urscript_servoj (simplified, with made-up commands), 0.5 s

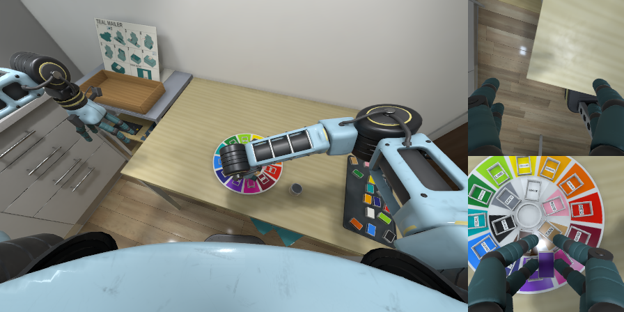R joints 82 15 -107 112 -124 92 42, 394 -33 81, 37 -21 -91, -48 -87 1, 17, tips 19 -17 131, 19 16 131, -19 18 131, -19 -17 131. L joints 109 81 -111 98 -87 88 -73, 439 445 195, 0 0 -100, 0 -100 0, 112, tips 19 66 131, 19 -66 131, -19 -66 131, -19 66 131. Torso joints 679. Base. Camera 122 6 611, 52 3 -85, 5 -100 0
right: servoj([1.4263, 0.2593, -1.8757, 1.9614, -2.1691, 1.6077, 0.7293])
right: rq_move(217)
right: set_thumb([0.019, -0.017, 0.131])
right: set_index([0.019, 0.016, 0.131])
right: set_middle([-0.019, 0.018, 0.131])
right: set_ring([-0.019, -0.017, 0.131])
left: servoj([1.9066, 1.4175, -1.9324, 1.7191, -1.5272, 1.5343, -1.2794])
left: rq_move(0)
left: set_thumb([0.019, 0.066, 0.131])
left: set_index([0.019, -0.066, 0.131])
left: set_middle([-0.019, -0.066, 0.131])
left: set_ring([-0.019, 0.066, 0.131])
set_torso([0.679])
set_base([0.000, 0.000, 0.0000])

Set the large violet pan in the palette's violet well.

right: servoj([1.3861, 0.1633, -1.9101, 1.8914, -2.2220, 1.5563, 0.6872])
right: set_thumb([0.019, -0.017, 0.132])
right: set_index([0.019, 0.017, 0.131])
right: set_middle([-0.019, 0.012, 0.129])
right: set_ring([-0.019, -0.012, 0.130])
left: servoj([1.9066, 1.4172, -1.9323, 1.7190, -1.5263, 1.5343, -1.2792])
